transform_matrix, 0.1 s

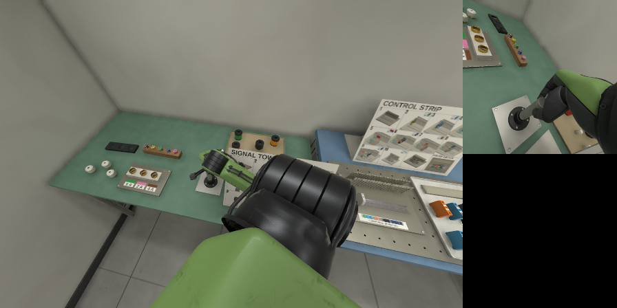R 401 -274 142, 1 0 -100, 89 -47 1, 9, tips 15 31 124, 16 65 124, 6 45 62, -10 43 56. Base. Head -52 54. Camera 95 -58 753, 36 -46 -81, -79 -61 0
matrix: 0.465 0.885 0.006 0.401 0.885 -0.466 0.000 -0.274 0.003 0.005 -1.000 0.142; gripper: 0.009; thumb: 0.015 0.031 0.124; index: 0.016 0.065 0.124; middle: 0.006 0.045 0.062; ring: -0.010 0.043 0.056
base: 0.000 0.000 0.000
head: -0.909 0.942

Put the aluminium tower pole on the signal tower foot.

matrix: 0.468 0.884 0.003 0.402 0.884 -0.468 -0.002 -0.275 0.000 0.004 -1.000 0.141; gripper: 0.000; thumb: 0.017 0.045 0.119; index: 0.018 0.051 0.120; ring: -0.010 0.043 0.055
head: -0.906 0.942
